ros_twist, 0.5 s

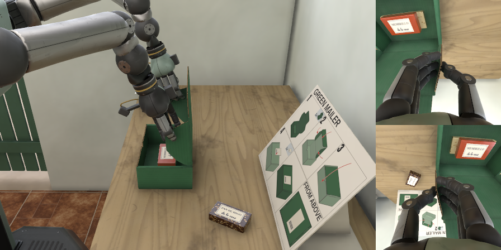R 641 -117 973, 37 7 -93, -18 98 1, 0, tips 0 -9 144, 23 4 145, 0 7 146, -23 9 147. L 637 129 970, 37 -7 -93, 14 99 -1, 0, tips 0 10 144, 23 -4 144, 0 -6 146, -23 -8 147. Base. Camera 717 -919 1465, -3 87 -50, 100 4 0

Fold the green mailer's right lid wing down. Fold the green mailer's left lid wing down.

right_twist: {linear: {x: -0.066, y: 0.023, z: -0.058}, angular: {x: 0.43, y: -0.72, z: -0.34}}
right_gripper: {position: 0.001}
right_thumb: {thumb_x: 0.000, thumb_y: 0.000, thumb_z: 0.000}
right_index: {index_x: 0.000, index_y: 0.002, index_z: 0.002}
right_middle: {middle_x: 0.000, middle_y: 0.000, middle_z: 0.000}
right_ring: {ring_x: 0.000, ring_y: -0.003, ring_z: -0.001}
left_twist: {linear: {x: -0.065, y: -0.026, z: -0.057}, angular: {x: -0.42, y: -0.73, z: 0.36}}
left_gripper: {position: 0.000}
left_thumb: {thumb_x: 0.000, thumb_y: 0.000, thumb_z: 0.000}
left_index: {index_x: 0.000, index_y: 0.000, index_z: 0.000}
left_middle: {middle_x: 0.000, middle_y: 0.000, middle_z: 0.000}
left_ring: {ring_x: 0.000, ring_y: 0.003, ring_z: -0.001}
cmd_vel: {linear: {x: 0.000, y: 0.000}, angular: {z: 0.000}}
